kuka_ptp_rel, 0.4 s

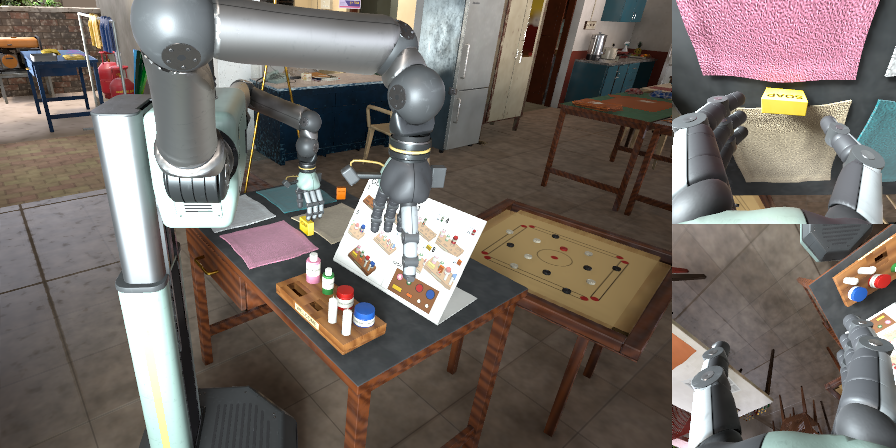R joints -2 138 10 109 -76 47 31, 410 -434 1220, 0 0 -100, 0 100 0, 126, tips 0 -75 145, 23 74 147, 0 74 147, -23 74 147. L joints 116 92 -131 132 -79 -11 65, 312 414 891, 1 0 -100, -43 90 0, 88, tips 0 53 145, 23 -52 146, 0 -52 147, -23 -52 147. Torso joints 753. Base. Camera 230 -1044 1565, 11 89 -45, 99 -11 4

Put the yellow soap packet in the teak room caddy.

L: PTP_REL {A1 -4.15, A2 -1.88, A3 -2.62, A4 -2.05, A5 6.03, A6 -3.57, A7 -1.52}
L: GRIP(88.2)
